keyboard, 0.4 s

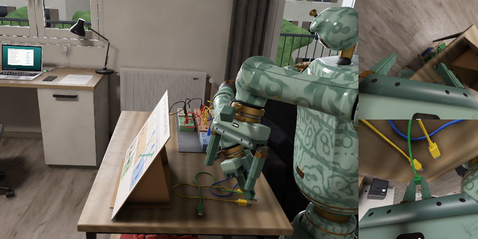R 241 532 795, 40 86 -32, 61 1 79, 14. L 128 345 596, -19 97 -16, -62 1 79, 110. Base. Camera 582, 2 36 93, 100 -6 0

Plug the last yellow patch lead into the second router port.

R> d27 f7 w15 q16 x14
